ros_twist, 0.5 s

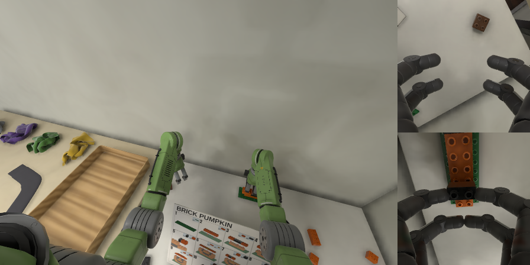R 558 -212 825, -1 -1 -100, -98 20 0, 26, tips 18 -23 131, 18 19 132, -18 7 127, -18 -7 127. L 540 179 900, 0 0 -100, 77 64 0, 55, tips 18 35 135, 18 -36 135, -18 -35 135, -18 35 135. Base. Camera 117 11 1622, 72 9 -69, 13 -99 0

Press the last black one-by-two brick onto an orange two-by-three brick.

right_twist: {linear: {x: 0.006, y: 0.016, z: -0.013}, angular: {x: 0.00, y: 0.00, z: 0.04}}
right_gripper: {position: 0.011}
right_thumb: {thumb_x: 0.000, thumb_y: 0.000, thumb_z: 0.000}
right_index: {index_x: 0.000, index_y: -0.002, index_z: 0.000}
right_middle: {middle_x: 0.000, middle_y: 0.000, middle_z: 0.000}
right_ring: {ring_x: 0.000, ring_y: 0.000, ring_z: 0.000}
left_twist: {linear: {x: 0.000, y: 0.000, z: 0.000}, angular: {x: 0.00, y: 0.00, z: 0.00}}
left_gripper: {position: 0.055}
left_thumb: {thumb_x: 0.000, thumb_y: 0.000, thumb_z: 0.000}
left_index: {index_x: 0.000, index_y: 0.000, index_z: 0.000}
left_middle: {middle_x: 0.000, middle_y: 0.000, middle_z: 0.000}
left_ring: {ring_x: 0.000, ring_y: 0.000, ring_z: 0.000}
cmd_vel: {linear: {x: 0.000, y: 0.000}, angular: {z: 0.000}}
